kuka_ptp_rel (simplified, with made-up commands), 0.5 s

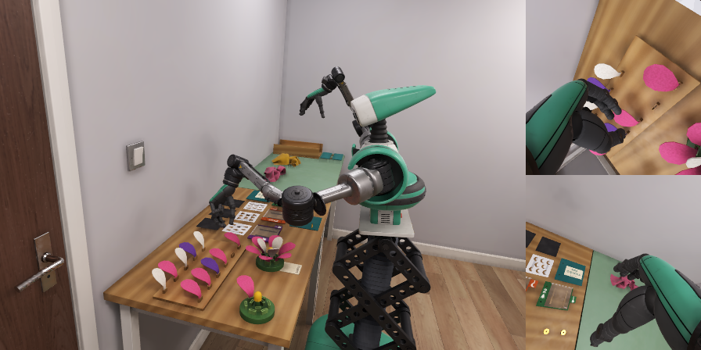R joints 135 79 -70 115 -89 115 -133, 352 -357 482, 1 0 -100, 96 -29 1, 96, tips 15 -12 123, 21 106 124, 4 106 125, -13 107 122, -28 104 102. L joints 76 44 -65 89 50 -104 21, 537 283 145, -40 45 -80, -89 1 46, 21, tips 15 -29 124, 24 -65 126, 7 -65 125, -10 -40 66, -22 -39 60. Torso joints 252. Base. Camera 112 1362 695, 25 -92 -30, -96 -28 5

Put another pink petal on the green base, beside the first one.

R: PTP_REL {A1 0.06, A2 -0.14, A3 0.04, A4 0.03, A5 0.04, A6 0.10, A7 0.15}
L: PTP_REL {A1 -0.33, A2 -12.90, A3 -2.10, A4 -13.54, A5 -5.71, A6 1.85, A7 8.80}
L: GRIP(21.2)
